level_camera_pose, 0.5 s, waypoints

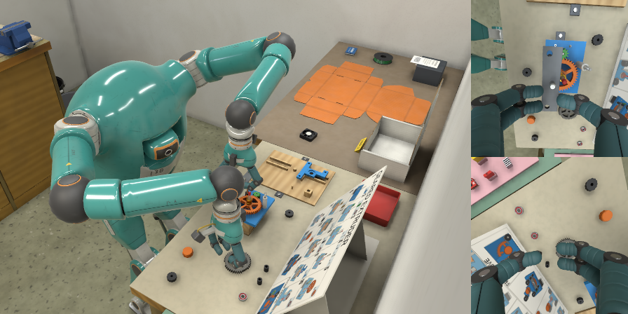R -15 804 608, 0 100 0, -56 0 83, 19, tips 0 -19 130, 12 17 130, -12 18 130. L 16 794 838, 0 100 0, 85 0 -52, 17, tips 0 18 130, 12 -16 131, -12 -16 131. Base. Camera 1783, 0 64 77, 100 -1 0
R496701402500600500444500583019t500500500i500500500m500500500 L504699460500600500585500448017t500500500i500500500m500500500 B500500500

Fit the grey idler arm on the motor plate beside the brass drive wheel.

Ri500499500m500498500 L503703457500600498585499447003t500494496i500504498m500505498
